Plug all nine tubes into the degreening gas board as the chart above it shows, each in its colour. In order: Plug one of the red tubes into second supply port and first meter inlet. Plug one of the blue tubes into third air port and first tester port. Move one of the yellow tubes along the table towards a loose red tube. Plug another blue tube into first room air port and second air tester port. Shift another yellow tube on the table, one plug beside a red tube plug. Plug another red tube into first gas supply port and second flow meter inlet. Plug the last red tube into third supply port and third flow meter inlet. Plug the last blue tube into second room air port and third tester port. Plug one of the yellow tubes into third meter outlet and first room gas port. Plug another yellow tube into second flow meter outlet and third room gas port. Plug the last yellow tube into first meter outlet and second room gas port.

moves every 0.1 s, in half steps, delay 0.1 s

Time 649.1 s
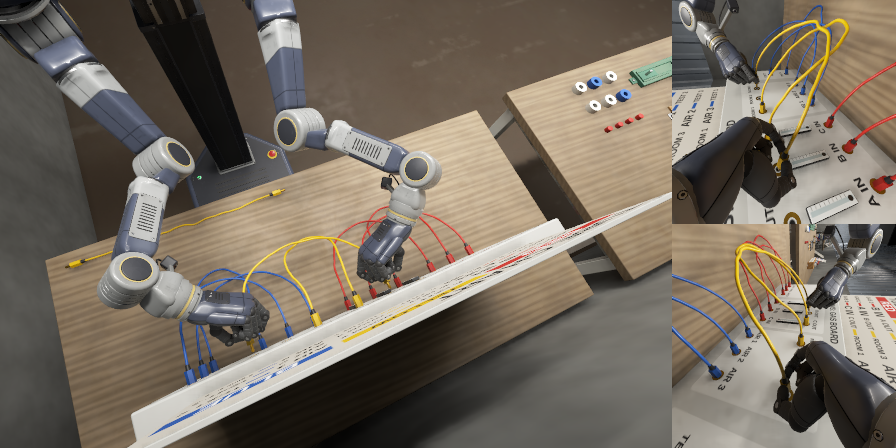C572 R470664244530564430592499539003t517534606i518559608m507546562r490544555l478543550e418661335 L537665272530564429592500539003t519466606i520442608m507454562r490456556l478458550e490658358

R498498500 L498498500
hold
L498498502
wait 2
R500498500 L496496501
R500498498 L493494497
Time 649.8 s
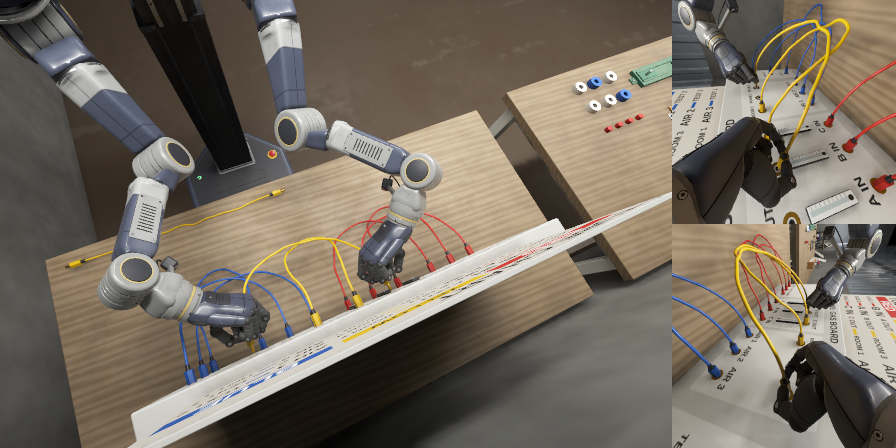C572 R470664244530564430592500539003t517534606i518559608m507546562r490544555l478543550e418661334 L537665272530564429592500539003t519466606i520442608m507454562r490456556l478458550e491657358

R499498496 L497496495
R501498494 L499498494
R501498496 L501498496
R500498498 L502498498
R500498498 L502494500
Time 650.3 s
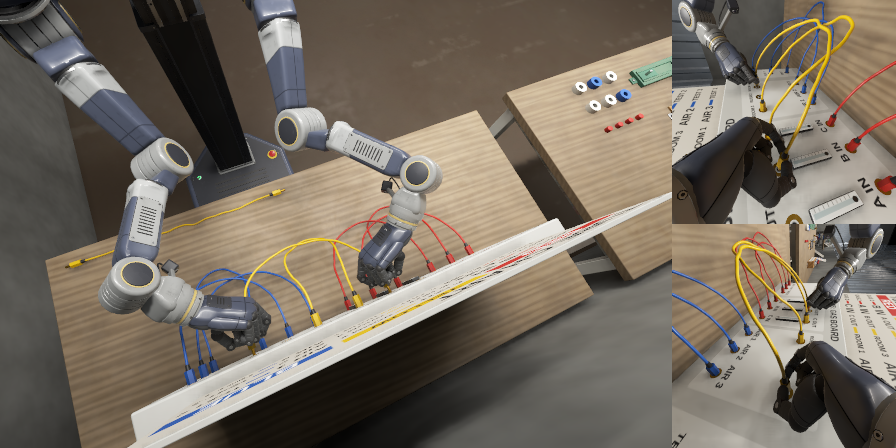C572 R470664242530564430592500539003t517534606i518559608m507546562r490544555l478543550e418660333 L537665270530564429592500539003t519466606i520442608m507454562r490456556l478458550e491656357

R500498498 L500490500
R499498496t503515492i503486491m500499501r500499500l501499501 L500490500
R499498496t503517490i504483489 L502492500502500502500t502485492i501514492
R499498496t503520488i504481487 L504494497t502482490i501516490
R499498494t503523485i505479485 L503498495t502480488i503518488
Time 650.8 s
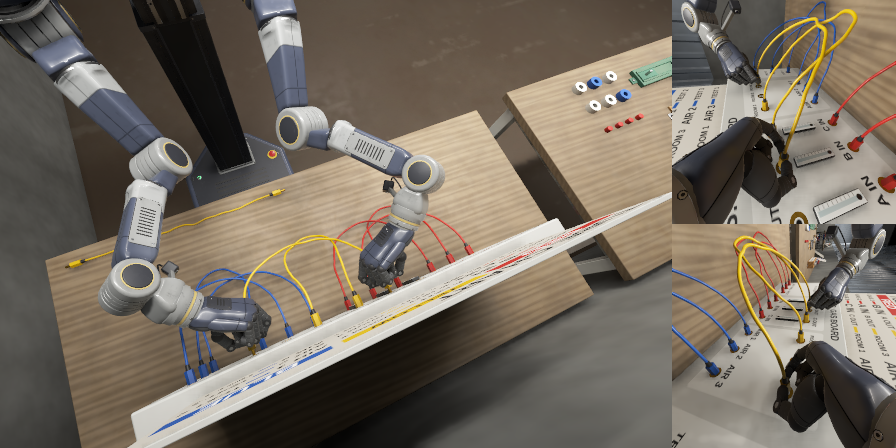C572 R471663242530564430592500539003t518534606i518558608m507545563r490543556l478542551e418659333 L537663270530565430592500539003t520466606i520442608m507454562r490456556l478458550e492655357

R500498490t503525483i505477483 L505500495t502478485i505521485
R499500488t504527480i506475480 L505500495t501476483i505523483
R499500488t504527481 L507500494t501473481i506525481
R501500487 L507502492
R499500488 L507502492
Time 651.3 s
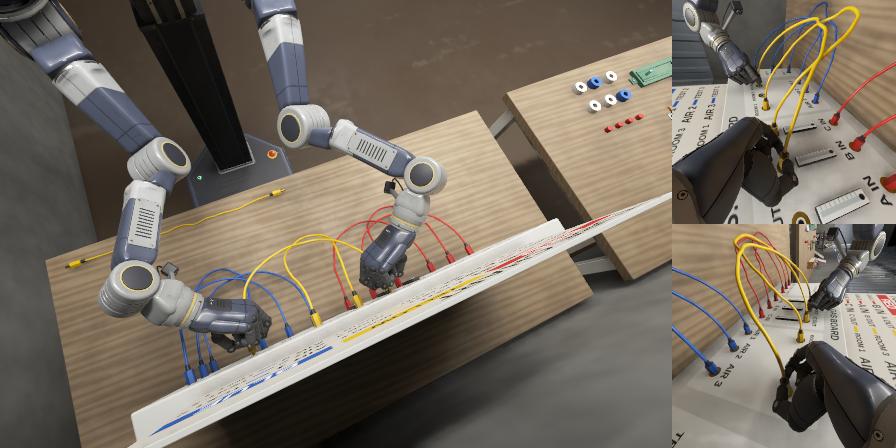C572 R471663241530564430592500539002t518534606i519559608m507545563r490543556l478542551e418658332 L537663269529565430592500538002t522465606i518442608m507454562r490456556l478458550e493653356

R498500490 Lt500474481i506525480
hold
hold
hold
R496500493t502524484i505478485 Lt500477485i505523484
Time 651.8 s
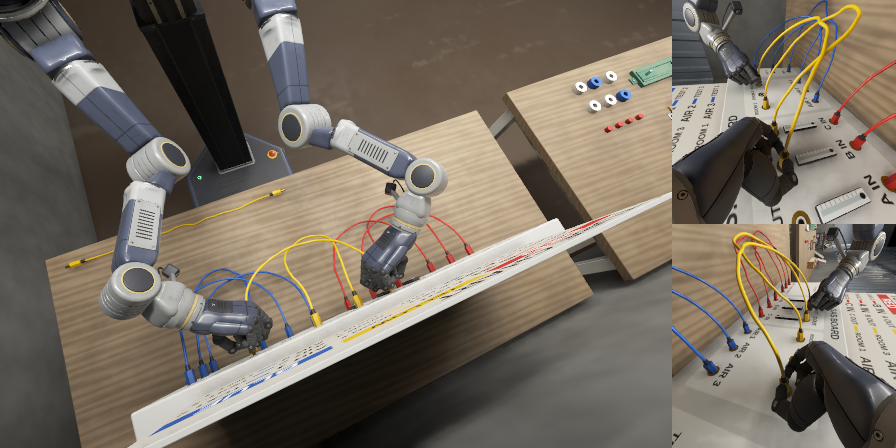C572 R471663241531564430592500540002t520534607i519558608m507545563r490543556l478542551e418658331 L537663268529565430592500539002t522465607i518441608m507454562r490456556l478458550e493653356

R497500496t500511494i502490495 L502500500t499490494i502511494
R498500498t500499500i500500501 L500500502t500501500i500499500
R498498502t500498500i500502500 L498500502t500502500i500498500
Rt500496500i499503500 L499498504t501504500i500497500
R495500507t498502499i500498499m499499511r500497510l501497509 L495498507t495498499i500502499m500502512r500503510l501503509
R490502519t498506498i500495498m499499510r500497509l501498508 L490502521t496495498i501506498m500502511r500503509l501503508
